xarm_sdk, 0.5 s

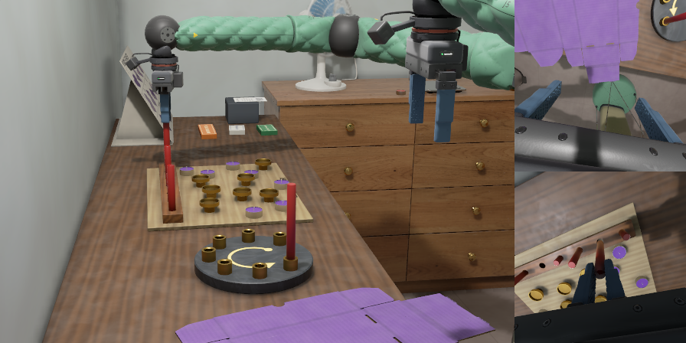R 933 -508 173, 0 0 -100, -10 -100 0, 15. L 518 291 324, 0 0 -100, 0 -100 0, 110. Base. Camera 843 1270 548, -8 -96 -28, -100 8 0
right.set_servo_cartesian([933.0, -507.9, 172.9, -179.9, -0.1, -5.7])
right.set_gripper_position(113)
left.set_servo_cartesian([517.7, 291.4, 324.5, -179.9, 0.2, 0.1])
left.set_gripper_position(850)
base.move(0.0, 0.0, 0.0)

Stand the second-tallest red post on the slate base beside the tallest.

right.set_servo_cartesian([918.4, -456.5, 266.9, -180.0, -0.1, -5.6])
right.set_gripper_position(58)
left.set_servo_cartesian([517.3, 292.0, 324.6, -179.9, 0.1, 0.1])
